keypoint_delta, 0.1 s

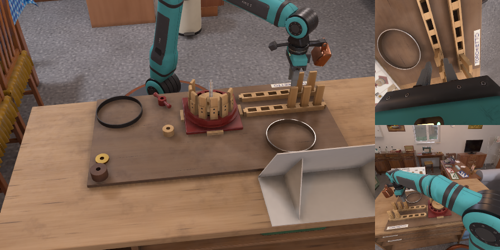R 342 891 1235, -1 100 0, -3 0 100, 30. Camera 1049, -3 66 75, 100 4 0

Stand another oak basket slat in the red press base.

R509512499505499501499499500
